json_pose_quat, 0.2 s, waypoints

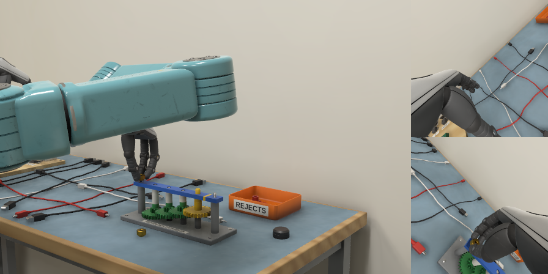R 531 -45 98, 0 1 -100, 99 11 0, 8, tips 15 36 124, 24 59 125, 7 59 125. L 459 292 206, 0 0 -100, -100 0 0, 96, tips 15 12 123, 21 -106 124, 4 -106 125. Base. Camera -269 -860 375, 77 61 -17, 62 -78 -1
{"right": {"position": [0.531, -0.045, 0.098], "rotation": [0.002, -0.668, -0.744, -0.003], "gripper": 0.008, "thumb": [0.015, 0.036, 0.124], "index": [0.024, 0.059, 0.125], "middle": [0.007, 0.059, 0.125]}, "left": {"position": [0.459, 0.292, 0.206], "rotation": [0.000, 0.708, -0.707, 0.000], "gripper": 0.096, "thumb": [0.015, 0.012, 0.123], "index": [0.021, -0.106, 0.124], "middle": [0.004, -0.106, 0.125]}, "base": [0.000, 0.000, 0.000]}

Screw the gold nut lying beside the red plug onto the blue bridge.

{"right": {"position": [0.533, -0.044, 0.099], "rotation": [0.001, -0.833, -0.553, -0.003], "gripper": 0.000, "thumb": [0.017, 0.054, 0.117], "index": [0.022, 0.050, 0.121], "middle": [0.006, 0.049, 0.120]}, "left": {"position": [0.460, 0.292, 0.206]}}
